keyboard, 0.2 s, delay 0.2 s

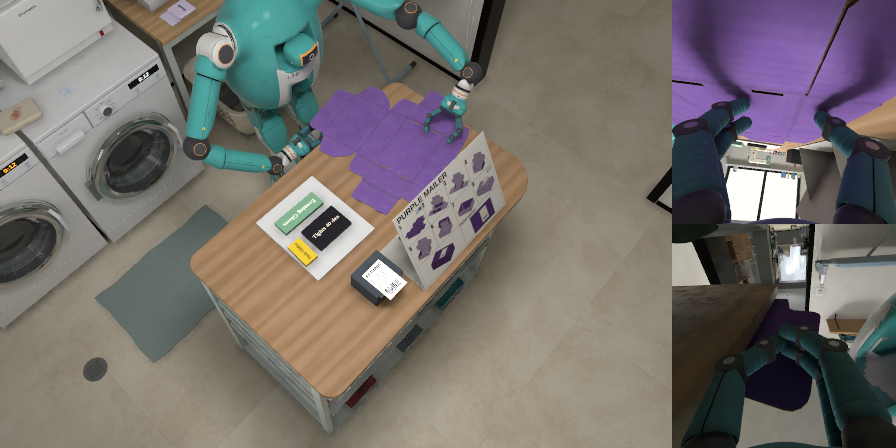R -109 1733 1375, 78 -18 60, -61 -1 79, 0, tips 0 -6 144, 12 3 146, -12 3 146. L 306 1673 1283, -41 76 -50, 83 9 -55, 71, tips 0 43 145, 12 -45 147, -12 -45 147. Base. Camera 2575, -3 87 48, 100 4 0

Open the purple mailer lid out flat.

R> d2 r1 s1 L> z12 thumb 0 2 -1
